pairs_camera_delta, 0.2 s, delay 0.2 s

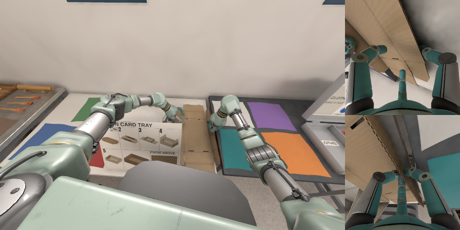R 256 98 757, -15 68 72, 57 65 -50, 0, tips 0 -7 145, 7 5 146, -6 1 146. L 57 30 836, 61 51 60, -79 38 48, 76, tips 0 46 147, 40 -23 147, -40 -23 147. Base. Head 12 50. Camera 1505, 0 -64 -77

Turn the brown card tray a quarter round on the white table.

R: position x=-3 y=+7 z=+8 rotation rx=-0.2 ry=+3.8 rz=-3.0 grip=+36 thumb thumb_x=+0 thumb_y=+25 thumb_z=-18 index index_x=-31 index_y=-23 index_z=-29 middle middle_x=+31 middle_y=-16 middle_z=-29 | L: position x=+0 y=+0 z=+0 grip=-1 thumb thumb_x=+0 thumb_y=+0 thumb_z=-1 index index_x=+0 index_y=+0 index_z=+0 middle middle_x=+0 middle_y=+0 middle_z=+0 | base forward=+0 left=+0 turn_left=+0.0 | head pan=-0.1 tilt=+0.0
